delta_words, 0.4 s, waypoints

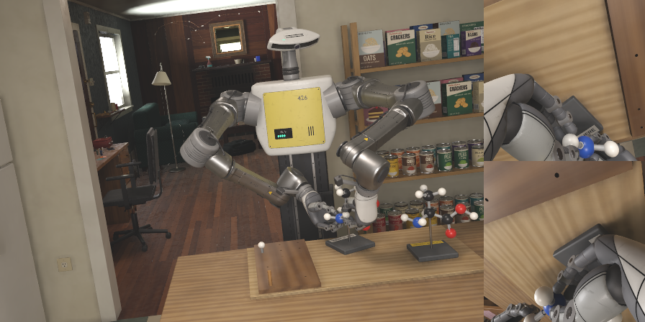R 231 532 1638, 55 -8 -83, 14 99 0, 15, tips 16 35 134, 25 65 135, 7 67 135, -11 43 72. L 258 507 1571, -27 33 90, -18 -94 29, 12, tips 16 -33 134, 26 -62 135, 7 -62 135, -11 -47 60. Base. Camera 648, -2 19 98, 99 12 0

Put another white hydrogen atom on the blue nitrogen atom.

R right 2 up 3 near 5 tipaway 0 close 15t501508498i500497499m500496498r500500497 L left 2 down 3 away 7 tipaway 0 close 12t501469487i497514494m499514493r500501500 B500500500
